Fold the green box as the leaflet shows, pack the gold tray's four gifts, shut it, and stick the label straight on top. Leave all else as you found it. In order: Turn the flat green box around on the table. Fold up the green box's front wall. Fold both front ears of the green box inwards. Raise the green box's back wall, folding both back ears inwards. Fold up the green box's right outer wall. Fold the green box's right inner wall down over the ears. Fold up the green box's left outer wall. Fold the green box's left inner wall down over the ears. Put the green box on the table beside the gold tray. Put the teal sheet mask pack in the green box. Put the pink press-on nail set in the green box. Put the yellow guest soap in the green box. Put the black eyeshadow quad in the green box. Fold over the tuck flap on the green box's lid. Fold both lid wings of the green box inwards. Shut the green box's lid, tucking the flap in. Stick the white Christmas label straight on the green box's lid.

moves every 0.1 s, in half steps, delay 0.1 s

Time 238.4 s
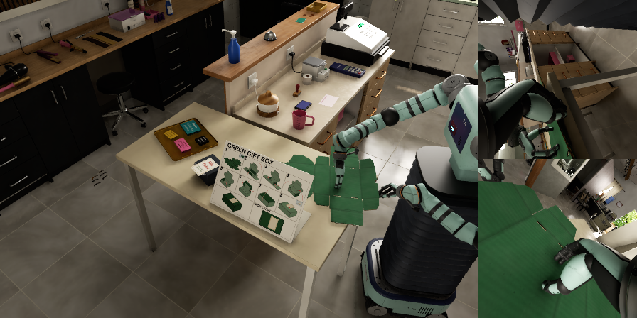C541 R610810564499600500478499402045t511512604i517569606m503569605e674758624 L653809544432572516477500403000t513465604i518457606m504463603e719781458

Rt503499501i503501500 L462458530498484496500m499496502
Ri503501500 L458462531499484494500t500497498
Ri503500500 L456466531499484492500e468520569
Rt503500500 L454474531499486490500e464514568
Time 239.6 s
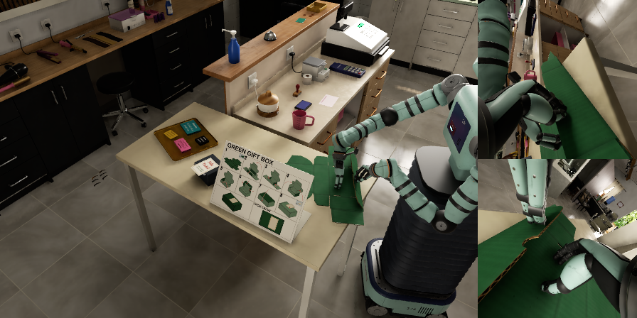C541 R610810564499600500479500402045t512511605i519569606m503568605e674758624 L629799557453589500500500400000t513465604i518458606m503462603e691784483

Ri498498500 L481512504e487496505
Rt504501500i498497500 L486512502500500498500
L486512500t501491498i500505498m500498502
L486514500t502481492i499512494m500502500
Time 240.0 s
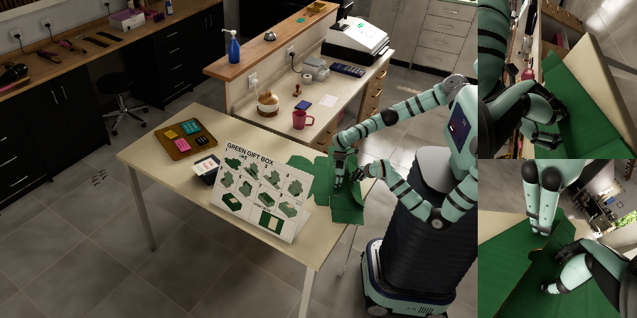C541 R610810564499600500479500402045t513511604i518569605m503568605e674758624 L626801558458591500500500400000t513466604i518459605m504463602e688783484

Lt504471485i498519490m501505497
R501530506i500496500
R501532506 Lt504471485i501519490
Rt502501500m502501501 Lm501504498
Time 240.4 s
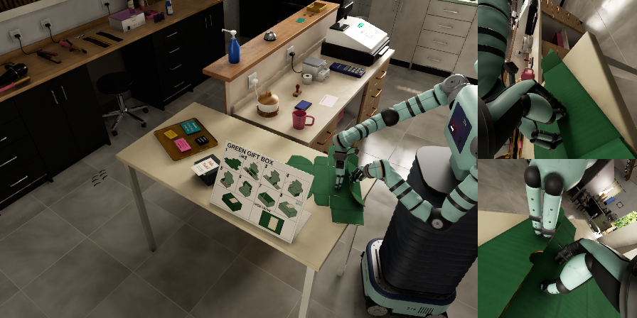C541 R610810564499600500479500402045t514511604i517569605m503567605e674758624 L626802558458591500500500400000t512463603i516459605m503464602e687782484

hold
Ri501496500 L490514503t505476487i498517491m501504498
L490518503t505478488m501503498
L490522503i498516492
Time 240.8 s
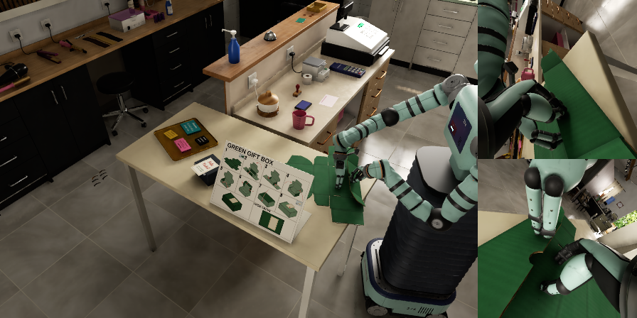C541 R610810564499600500479500402045t514510604i517568605m504567605e674758624 L626802558457590500500500400000t511461603i518460605m503463602e687782484

Rt501502500m500502501 L490526503t505477488m501504498
Rt501503501 L490526503
L492522501t504487495i499508496m501501500
Ri501495501 Lt504489496i499507497
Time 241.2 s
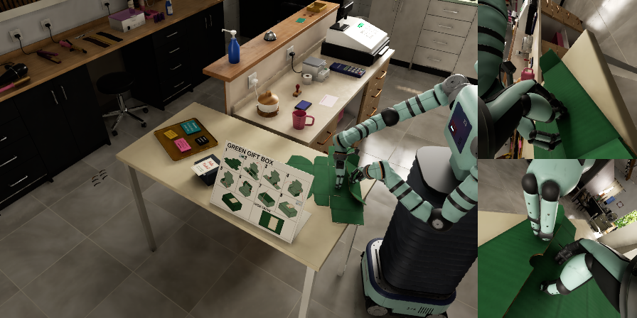C541 R610810564499600500479500402045t513510604i517568605m504567605e674758623 L626803558457590500500501400000t511460603i518462604m503462603e688783484

Ri502495501m500502502 Lt503491497i498504498m501500501
Rt501503500 Lt503490496i497505498m501501500
R501532508i502495500 Lt502491496
Rm499503501
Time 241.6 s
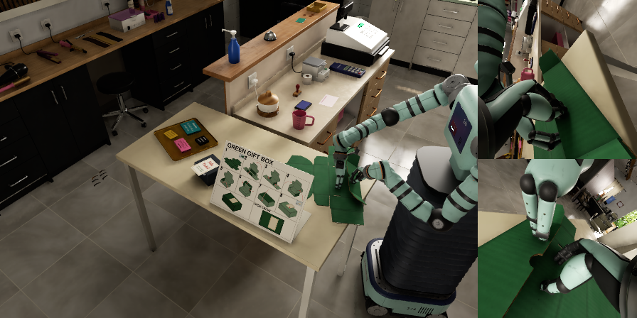C541 R610810564499600500479500402044t513511605i517568606m504567605e674758623 L626803558457590500500500400000t512459603i518461604m504462603e688783484

L488522501t502489496i498507497
L490526501t503487495i498509496m500502500
Rt501503500 L490528501t503488495i498508496
L488532503t502492496i499506497m500501500
Rt501503500i502495500 Lt503489495i499508496
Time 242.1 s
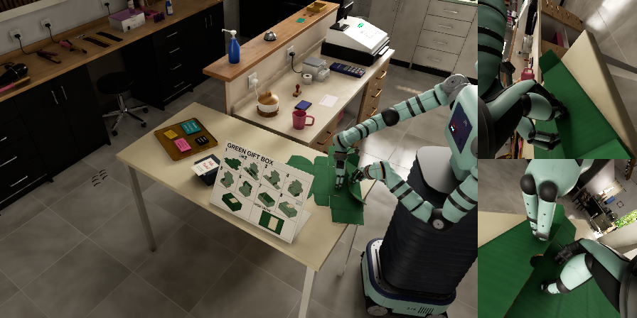C541 R610810564499600500479500402044t513511605i517568605m504568605e674758623 L626803558457590501500501400000t511459603i517461604m503462603e688783484

Lt503486493i499510495m501502499
L486532500t505476486i498516491m501506497
hold
Lt505477487i497514492
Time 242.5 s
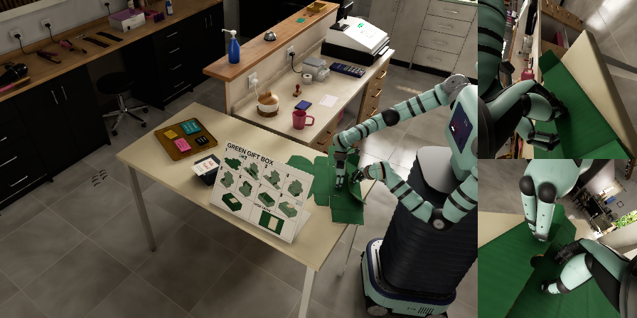C541 R611810564499600500478500402044t512511605i518567605m503568605e674758623 L626803558457590501500501400000t511459602i518463604m503462602e688783484

Rt501503499i501496500
Li498514492
L490520501
L496504500498500498500
Rt501502500 L496494500500500496500m501506498
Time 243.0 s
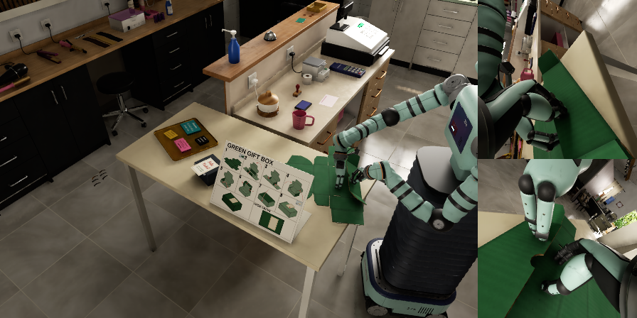C541 R610810564499600499479499402043t513511604i518567605m503567605e674758623 L626803558457590500500500400000t511458602i517463604m503462602e688783484

L492492501499500490500
L486492500498500486500t505479488
Rt500502501 L484492502498500484500t505481490i498512494m501504498
Ri499497501 L486498502498500486500e482492514
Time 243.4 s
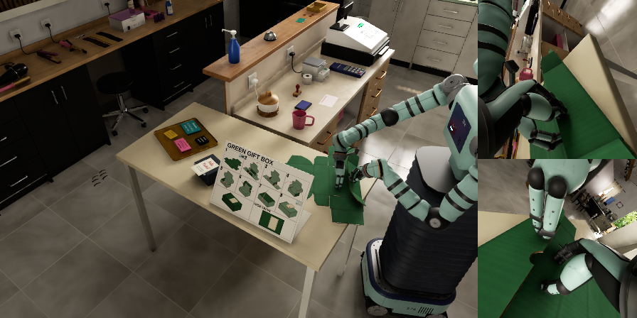C541 R610810564499600499479499402044t514511604i519567605m504567605e674758624 L625801558463593499500499400000t511458602i517463604m503462603e685782484

L488508501t504484492i498511495m501503499
Ri499497500 L490514501t502496499i499503499m501499502
L490518501t502495498m501500501
Rt500501500m500503501 L490522501t502495498m500499501
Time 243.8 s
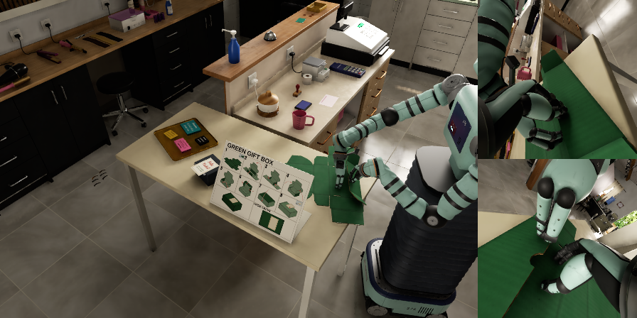C541 R610810564500600500479500402043t513512605i518567605m503568605e674758624 L624802558467594499500499400000t512459603i518461604m504463602e683781486

Rt500501500 L488528501
L488528501t502492497i499506497m500500501
L488528501t503490496i498508497m500501501
hold
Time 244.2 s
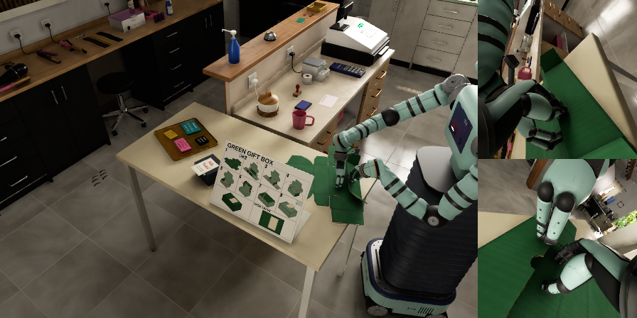C541 R611810564499600500479500402043t512512604i518567605m503568605e674758623 L624802558466594499500500400000t512459603i518461604m503462602e683781486

Lt503489495i499508496
Rm501503502 Lt504483492i500512494m501503499
Rt501500501i500498501 Lt504482491i499513494m501504499
Lt504480489i498512493
Rt501500500m501503502 Lt504483491i499512494
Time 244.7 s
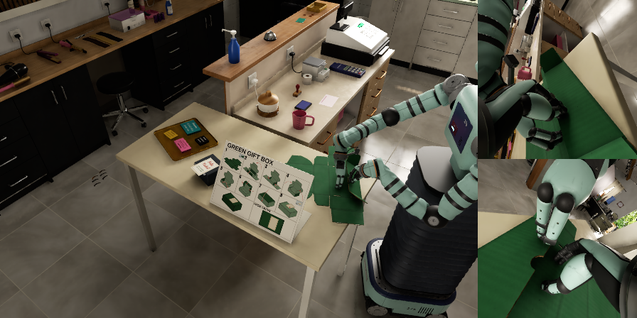C541 R611810564499600500479500402043t512512605i517567605m503568605e674758623 L624802558466594499500499400000t512458602i517462604m504462602e683781486

L488528501t503485493i499511495m500503500
L488530501t504478488i498515492m501505498
L488532501t504484492i499512494m501503499
Lt503485493i499510495m500503500
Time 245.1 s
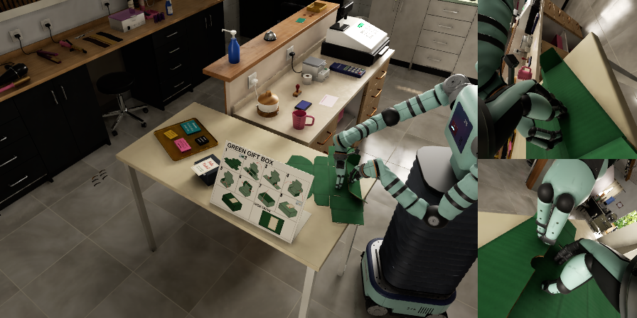C541 R611810564499600500479499402043t512512605i518567606m503568606e674758623 L624802558466594499500500400000t513458603i518461604m505462602e683781486

Rt502500500i500499500 Lt501489495i498508496m499502501
Rm501502501 Lt503482490i498513493m500504499
Rt502499500 Lt504481490i499514493
Ri501499500 Lt504480489
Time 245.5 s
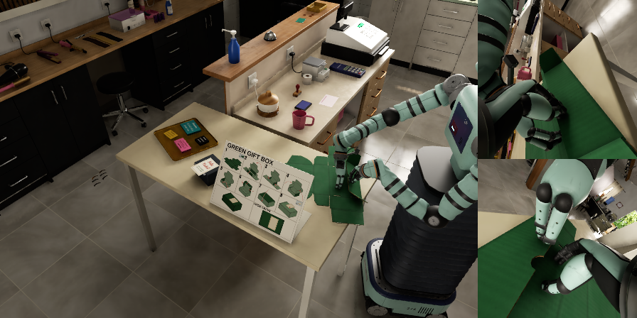C541 R611810564499600500479499402043t512512604i518567605m503568605e674758623 L624803558466594500500500400000t512458602i517462604m504462602e683781486

Lt504479488i498515492m500505498
Lt502491496i499506497m500501501
L488526503498500498500t502493497i499505497m500500501
L487520505498498502500t503495498i499504498m501499501
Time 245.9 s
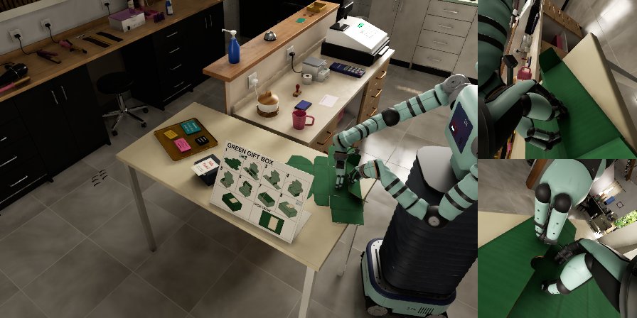C541 R611810564499600500479500402044t513511604i518567605m504568605e674758623 L624803558466594499500499400000t512457602i518462604m503463602e683781486

L489512505499496506500t505479488i497515492m501504498
L496498504501496510500t505478487m501505498
L506486503501498510500
Ri499500500 L520476500499500506500t501489495i498508496m499501500
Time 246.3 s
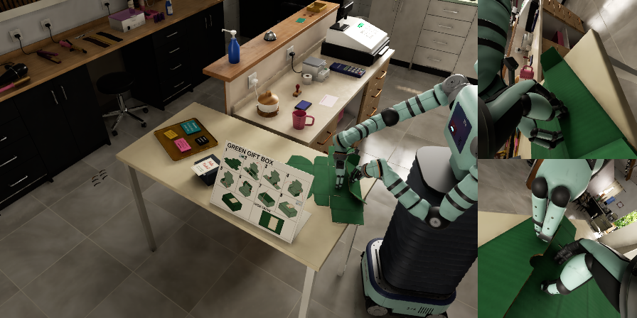C541 R610810564499600500479500402044t513511604i519567605m504568605e674758624 L625801558460592499503500400000t513457602i518462604m505462602e686782485

R501530508 L533472494t501491496i498507497
R501528508m499502502 L542474489500502500500t502493497i498506497m500500501
R501518508t500499501i499500501 L542476485500500498500t502495498i499505498m500499501e529510489
R501500508i498500501m499502502 L534476484500492496500t502493497i499506497
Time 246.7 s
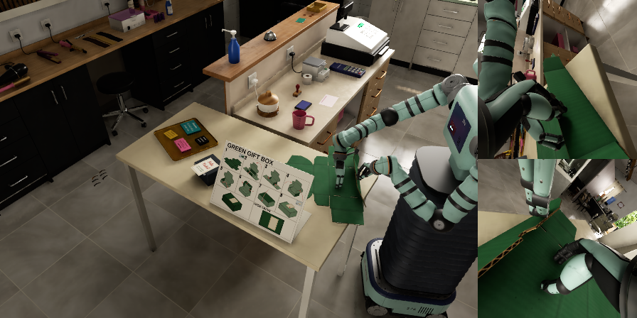C541 R610810564500600500479500402044t514512604i518568605m504568605e674758624 L633796557458591499502500400000t512458602i518461605m504463602e690783483

R501472510504506498500t499505500i499495500m499496500 L526474483501484494500t502495498i499505498e518506498
R502442514502512500500t499505500 L520470484501474490500t501496498i499504498m500498501e503498494
R508424519500520500500t499505500i501495500m500493499 L518466484501468490500t500499499i500502499m500497502e496498502
R513420524498528502500t500505499i500496499m500497499 L516466484501466490500t500502500i501500500m499497503e497498508
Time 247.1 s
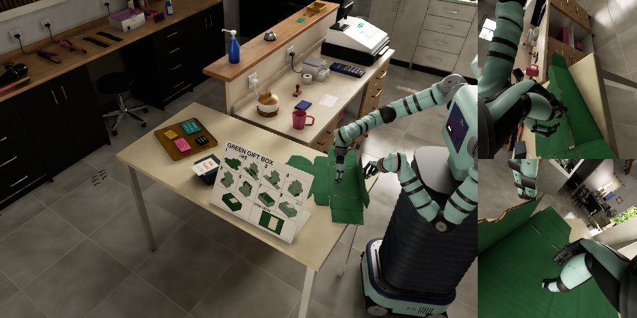C541 R610802567500600501473501404037t513515605i517563605m503565605e674756629 L637790553464593494517500401000t512458602i519461604m504463602e693785482

R515424530496532502500t501517496i500489498m500494499 L512472483503466490500t499504500i501497501m499495503e492498503
R514430532496534502500t500503500i500497500m500499500 L504478480505466491500t498513501i502490503m499488503e489496495
R518446532498536500500t500496501i500503501 L499488476505466491500t498522501i502480503m498483503e495498493
R526464535498536500500 L493494473507468491500t498526501i503480502m498478503
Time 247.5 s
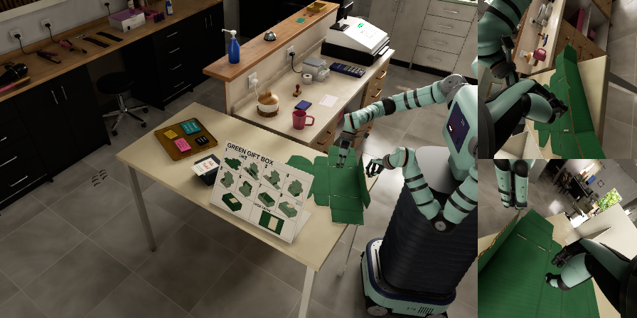C541 R613786573498600499450499413023t513523604i518557605m503561605e677753641 L639785549473596489542501409000t512461601i520457606m503459603e692784483

R534478534498536500500 L493498471509468491500t499518501i500483501m500484501
R540490535500536498500 L494500469509466491500i499491498e516506500
R542494535502536498500 L494498469507466491500t501503501e503500488
R542496535502536498500 L492500469507466491500t501501501i498499499m501499500e503498488
